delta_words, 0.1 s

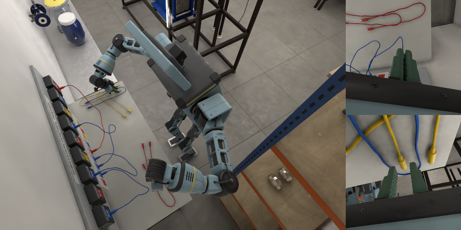R -441 1316 924, 44 87 24, -47 0 88, 24. L -81 989 183, -6 100 0, 11 0 -99, 3. Base. Camera 2128, -1 88 47, 100 1 0

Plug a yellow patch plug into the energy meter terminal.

R right 2 down 14 away 1 tipaway 0 L right 0 open 3 B500500500
